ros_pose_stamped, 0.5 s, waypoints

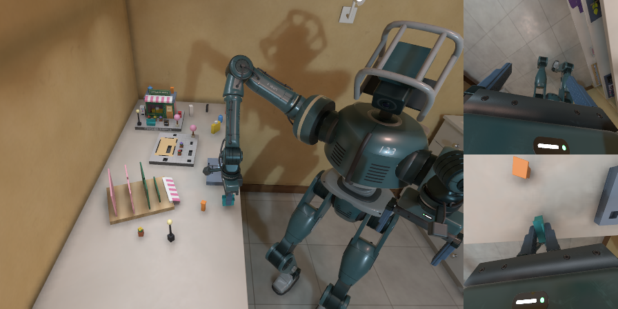R 351 -330 825, 1 1 -100, -60 -80 -1, 17. L 360 211 1110, 0 0 -100, 0 -100 0, 110. Base. Camera 943 166 1624, -61 -51 -60, -68 73 7
right_pose: {position: {x: 0.3514, y: -0.3299, z: 0.8247}, orientation: {x: -0.949, y: 0.314, z: -0.002, w: 0.006}}
right_gripper: {position: 0.0172}
left_pose: {position: {x: 0.3598, y: 0.2113, z: 1.1097}, orientation: {x: 1.000, y: 0.001, z: 0.000, w: 0.000}}
left_gripper: {position: 0.1100}
base: {forward: 0.0000, left: 0.0000, turn_left: 0.000}

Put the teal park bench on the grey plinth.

right_pose: {position: {x: 0.3098, y: -0.4680, z: 0.8598}, orientation: {x: -0.999, y: 0.040, z: -0.005, w: 0.007}}
right_gripper: {position: 0.0097}
left_pose: {position: {x: 0.3595, y: 0.2112, z: 1.1099}, orientation: {x: 1.000, y: 0.001, z: 0.000, w: 0.000}}
base: {forward: 0.0000, left: -0.0001, turn_left: 0.000}
